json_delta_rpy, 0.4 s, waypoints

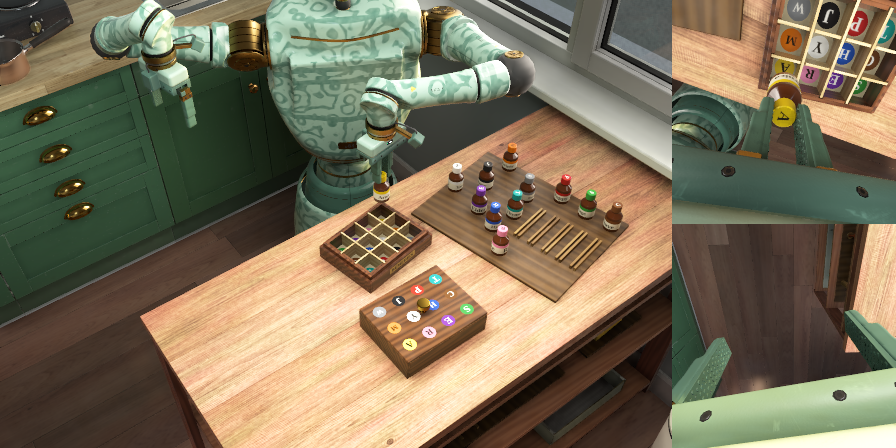R 362 -393 329, -1 1 -100, 74 67 0, 110. L 446 52 170, -1 1 -100, 65 -76 -1, 21. Base. Camera 1656 -99 1237, -71 2 -71, 7 100 -4

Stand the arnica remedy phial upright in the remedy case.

{"right": {"position": {"x": -0.1, "y": -0.1, "z": 0.0}}, "left": {"position": {"x": 1.0, "y": 0.0, "z": -29.1}, "grip": 0.11}, "base": {"forward": 0.1, "left": -0.1, "turn_left": 0.0}}
